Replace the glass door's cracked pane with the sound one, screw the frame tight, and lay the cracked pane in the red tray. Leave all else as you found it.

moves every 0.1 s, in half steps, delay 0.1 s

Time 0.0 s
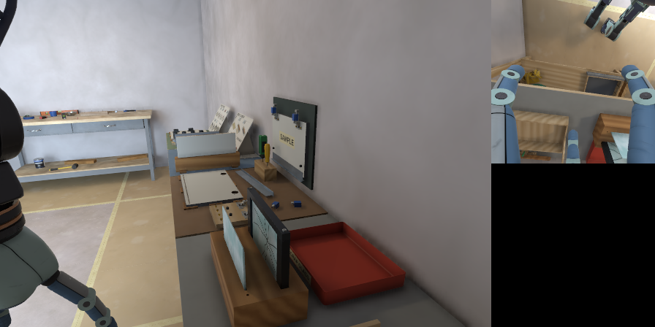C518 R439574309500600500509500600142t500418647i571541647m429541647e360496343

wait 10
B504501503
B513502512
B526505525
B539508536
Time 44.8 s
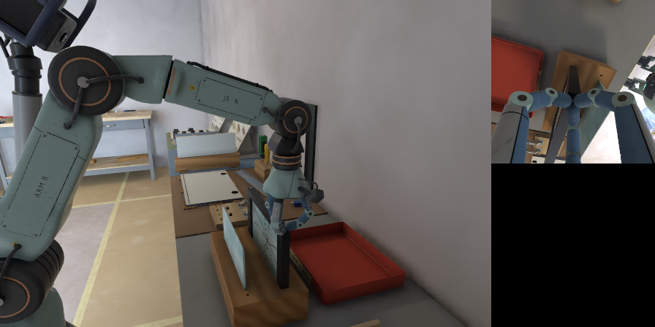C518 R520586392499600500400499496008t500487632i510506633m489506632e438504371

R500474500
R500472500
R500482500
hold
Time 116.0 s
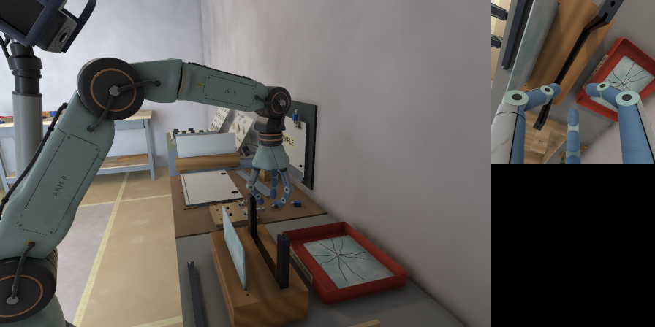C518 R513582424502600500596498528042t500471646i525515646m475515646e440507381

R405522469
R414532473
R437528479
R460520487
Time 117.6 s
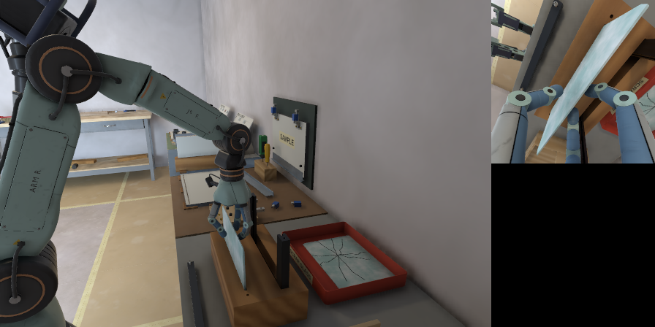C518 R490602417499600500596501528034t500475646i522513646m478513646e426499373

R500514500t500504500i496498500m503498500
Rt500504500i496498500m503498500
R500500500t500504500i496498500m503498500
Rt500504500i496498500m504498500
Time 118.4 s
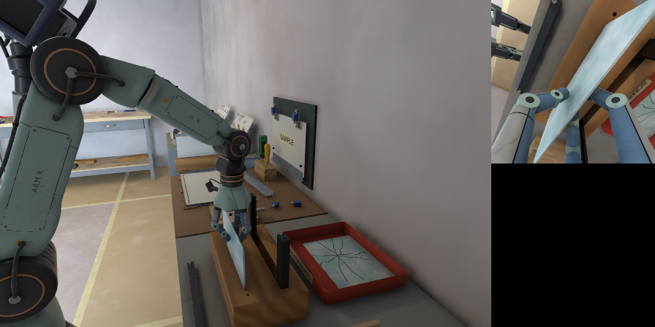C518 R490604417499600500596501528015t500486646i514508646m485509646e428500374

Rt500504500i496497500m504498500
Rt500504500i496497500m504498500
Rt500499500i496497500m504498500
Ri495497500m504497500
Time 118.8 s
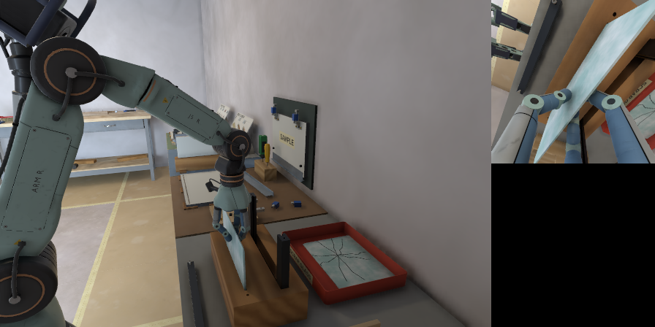C518 R490604417499600500596501528008t500489647i510507647m489507647e428500374

Ri494496499m499500500
Rt500501500i498498499m501499500
Rt500508496i490494493m509494494
Rt500515492i482489486m518489488
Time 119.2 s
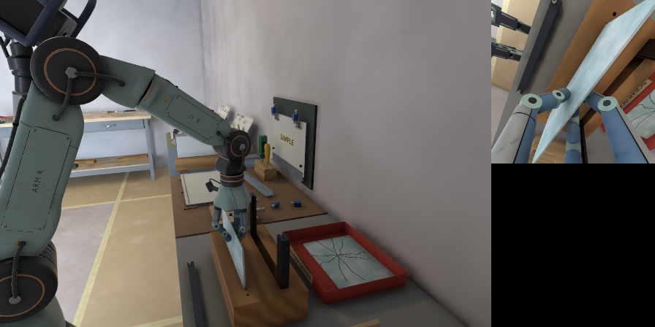C518 R490604417499600500596501528005t500487647i507505647m491506647e428500374

Rt500519489i478486482m522487483
R500498500
R500488500i480487484
R500476500
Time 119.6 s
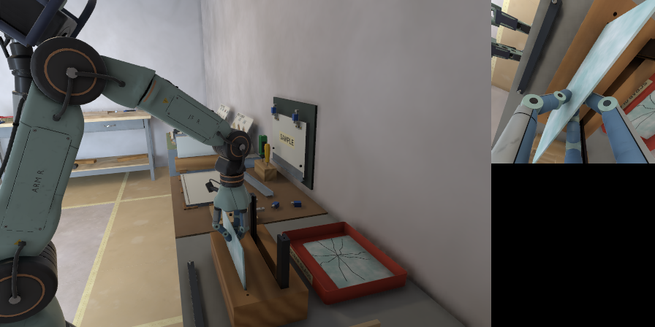C518 R490604417499600500596501528000t500490646i505504645m494504645e428500374

R500456500
R500436500i479487483
R500420500
R502414501
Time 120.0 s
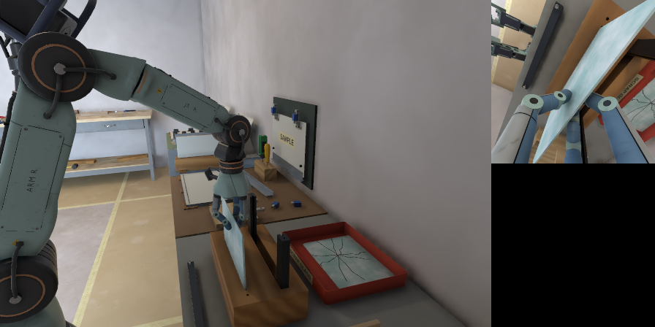C518 R490594417499600500596501528000t500490646i505504645m494504645e425499372

R506412502
R512414502
R523420506
R534424511499500502500
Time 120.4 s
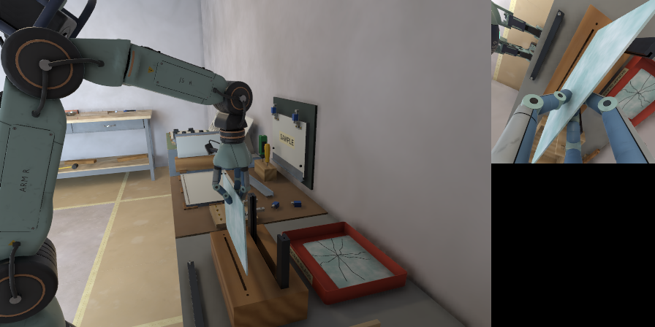C518 R492575418499600500596501528000t500490646i505504645m494504645e421497370

R542426513499500504500
R544428514
R546426515499500502500
R544432514499500502500
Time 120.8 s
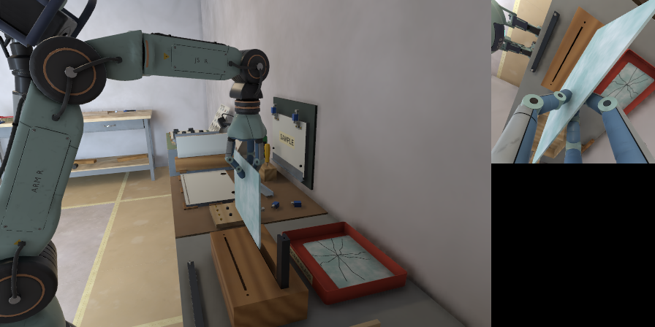C518 R501559420497600500596503528000t500490646i505504645m494504645e427500374

R538452512
R531472509
R525488507
R521494506
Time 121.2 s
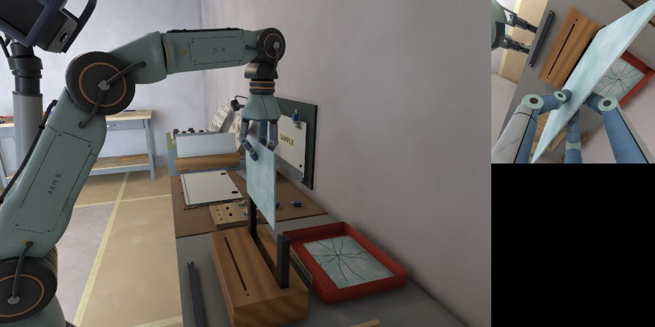C518 R509551423496600499596504528000t500490646i505504645m494504645e437505379

R519498505
R518498504
R509500503
hold
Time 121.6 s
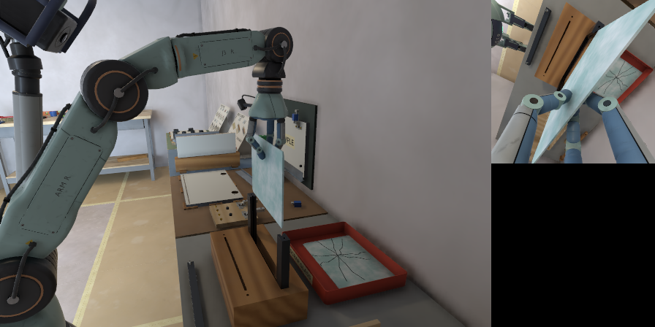C518 R513551424496600499596504528000t500490646i505504645m494504645e441508382

hold
hold
R500498500
R500502500
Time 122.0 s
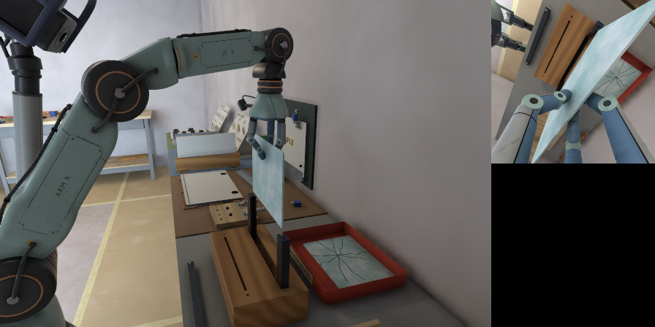C518 R513551424497600499596503528000t500490646i505504645m494504645e441508382

R498506499
R499506497502498501500
R499506497
R498508499500498500500
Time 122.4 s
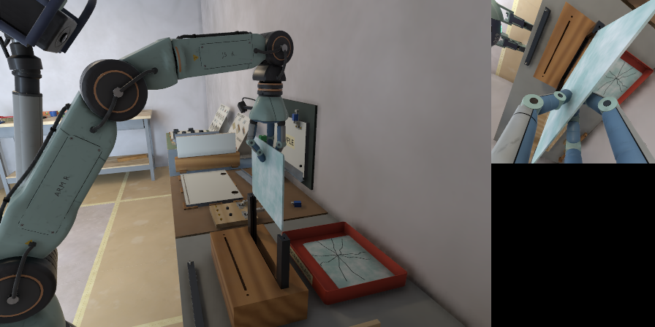C518 R513553424496600500596504529000t500490646i505504645m494504645e441508381

R498508499
R498506499
R498506499
R500506500
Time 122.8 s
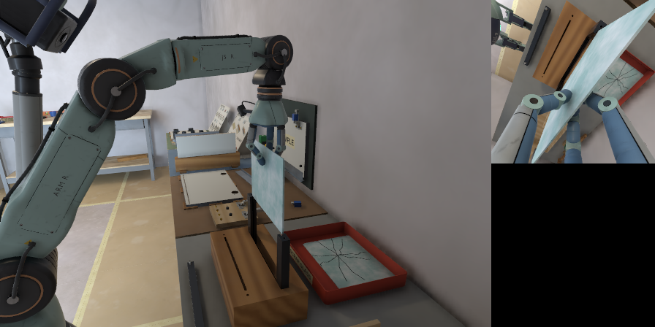C518 R512555423496600500596504529000t500490646i505504645m494504645e440507381

R500506500
hold
hold
hold
hold
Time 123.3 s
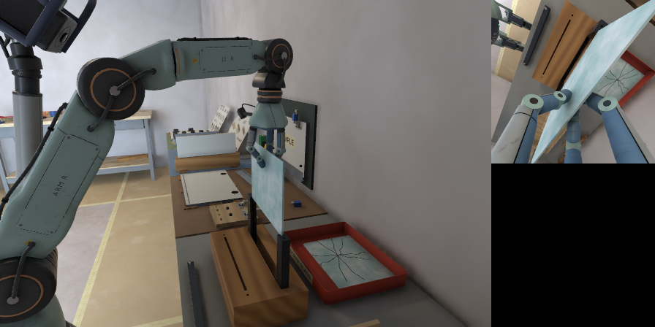C518 R513556424496600500596504529000t500490646i505504645m494504645e440507381

R500506500
R498516499
R498524499
R500528500
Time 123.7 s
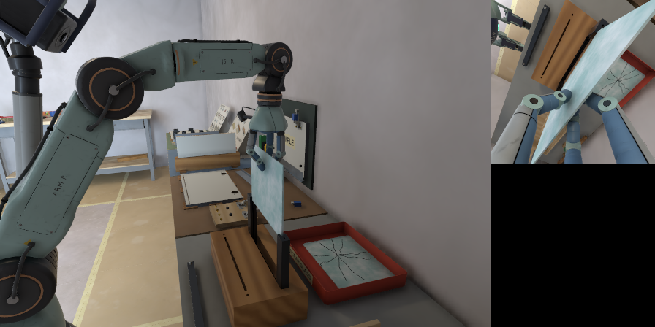C518 R512559424496600500596504529000t500490646i505504645m494504645e440507381

R500538500
R501550498
R501556498
R501560498
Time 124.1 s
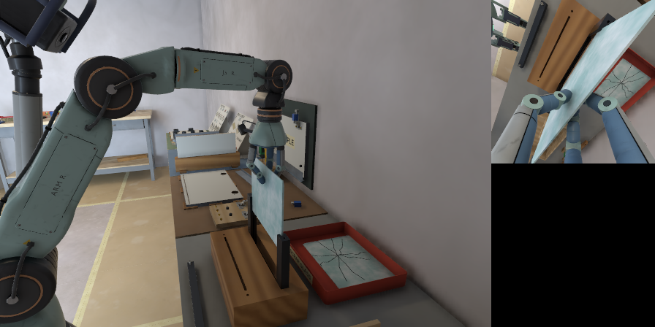C518 R513569423496600500596504529000t500490646i505504645m494504645e439507380

R500562500
R498564499
R498566499
R500566500
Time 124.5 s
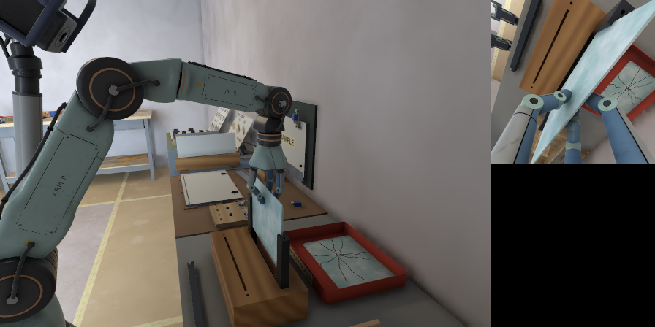C518 R513583423496600500596504529000t500490646i505504645m494504645e440507380

R500562500
R498552499
R498536499
R500520500
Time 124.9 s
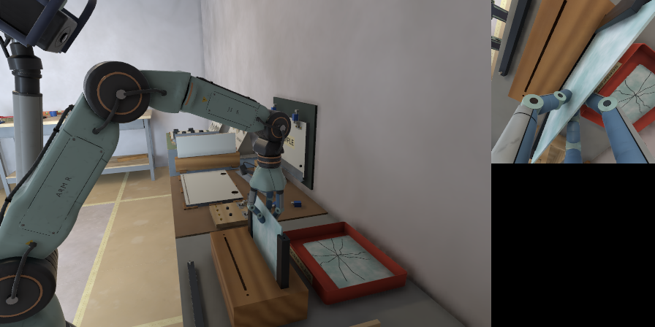C518 R513596423496600500596504529000t500490646i505504645m494504645e442509382

R500512500
R500508500
R498504499
hold
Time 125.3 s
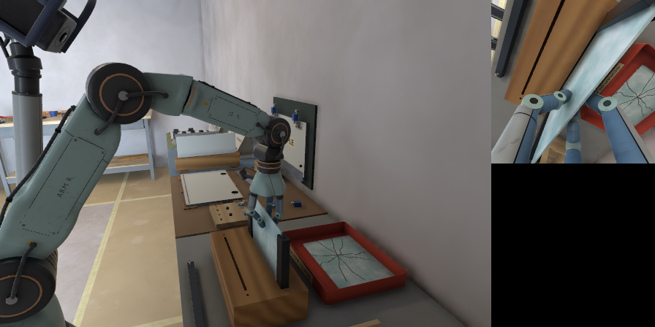C518 R513599423496600500596503529000t500490646i505504645m494504645e443509382

R500504500
hold
R500498500
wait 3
R500498500
hold
hold
Ri481487484m519488485
Rt500516491i482487485m518488486
R500500500t500508496i492494494m508494494
Rt500499500i502500500m498500500
Rt500498500i504501500m496501500
Rt500496500i506502500m494502500
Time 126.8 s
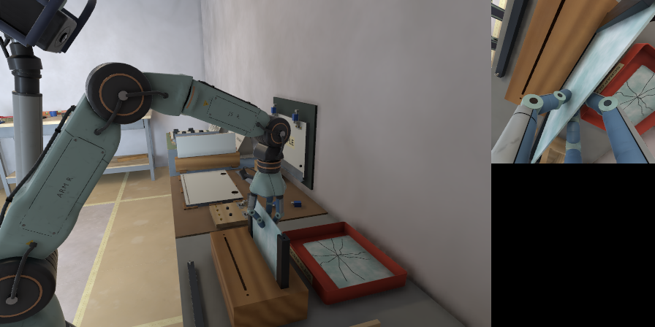C518 R513599423496600500596504529002t500489646i506505646m493505645e443509382

Rt500494500i510504501m492503501
Rt500494500i510504501m493503501
Rt500498500i506502501
Rt500498501i504502501m497502501
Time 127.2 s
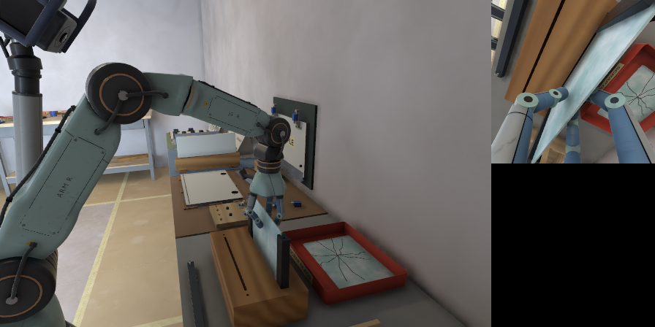C518 R513599423496600500596504529017t500482646i514508646m486507646e443509382

R500496500t500487501i512507501m488507501
R500488500t500478500i519511500m480512500
R501468498m483510500
R501446498
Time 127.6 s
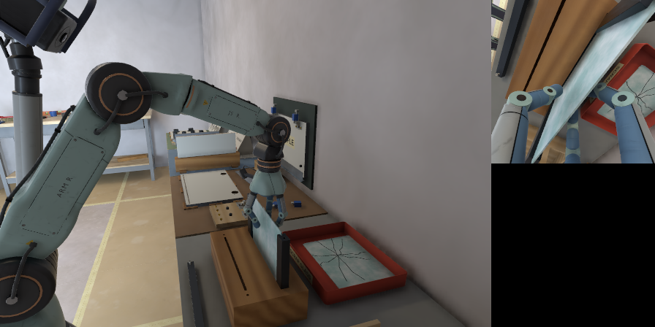C518 R513597423496600500596504529042t500470647i526514647m475514647e443509382

R491436497i504503500
R476440491i501501500m499501500
R450460479
R422484469501502498500
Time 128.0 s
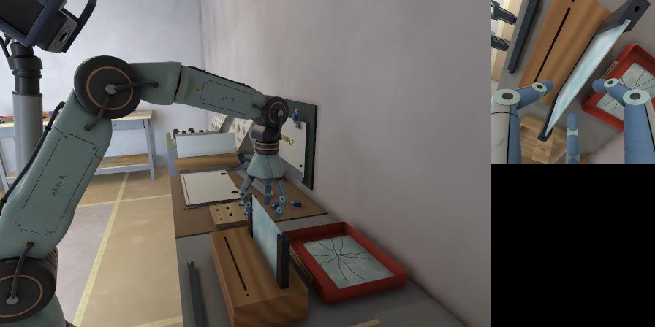C518 R510585422496600500596503529064t500460646i535520647m465520646e438506379

R403496462
R397500460501502498500
R405504463
R411510465500502500500
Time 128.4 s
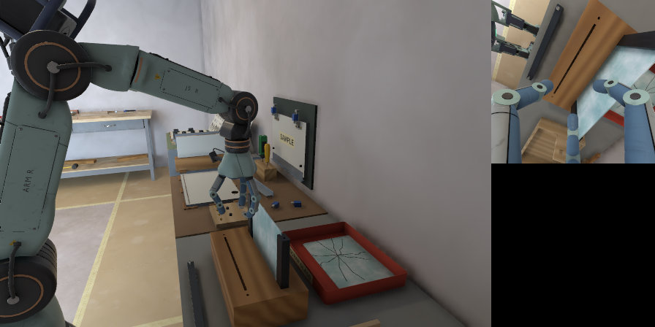C518 R491583415499600501596501528064t500460646i535520647m465520646e421497370

R422522469
R433536473498500499500
R450552479
R463564484500502500500
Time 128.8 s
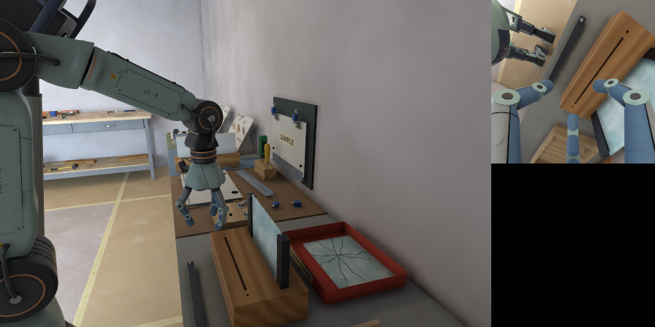C518 R474588408500600501596500527064t500460646i535520647m465520646e408494361

R476578491
R487592495
R494602498
R498604499
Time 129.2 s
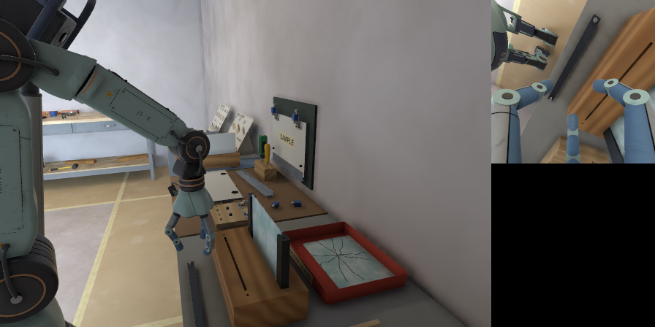C518 R468605406500600500596500526064t500460646i535520647m465520646e410494362

R500596500
R500586500
R500564500
R498542499
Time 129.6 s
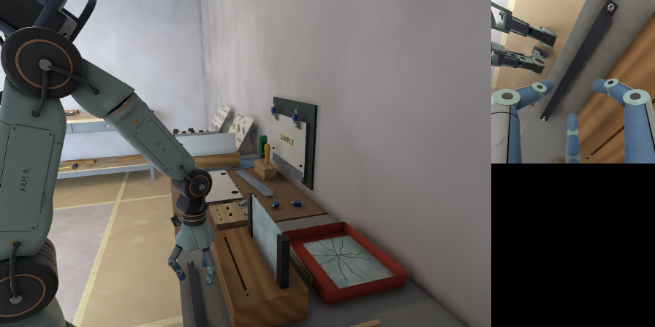C518 R468626406499600500596500527064t500460646i535520647m465520646e422498371

R498522499
hold
hold
R502500501
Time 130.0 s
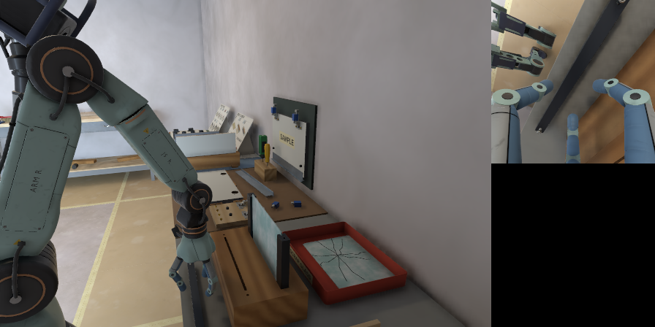C518 R468632406500600501596500527064t500460646i535520647m465520646e426499374

R503508503
R505516504500498500500
R505524504
R505528504
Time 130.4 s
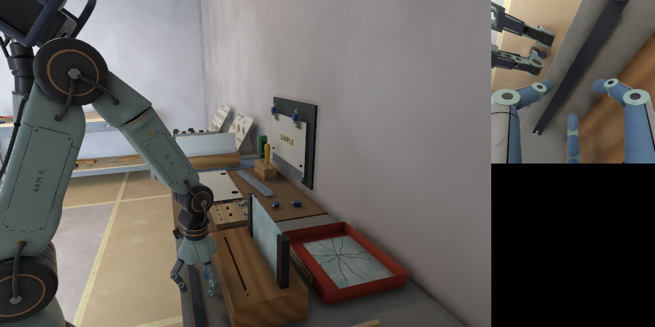C518 R468634406500600500596500527064t500460646i535520647m465520646e428500375

R503526503
R502524501t500505500i495497500m505497500
R500518500t500511500i489494500m510494500
R500514500t500511500m510494500
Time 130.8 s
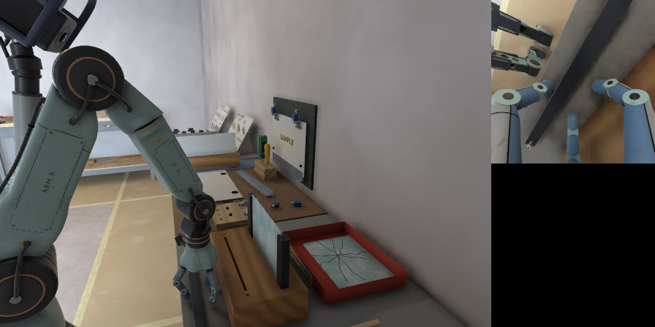C518 R469640407500600500596500527059t500462646i533519647m467519646e433503378

R500508500t500505500i489494500m510494500
Rt500495500i489494500m510494500
Ri489494500m510494500
Ri495497500m505498500
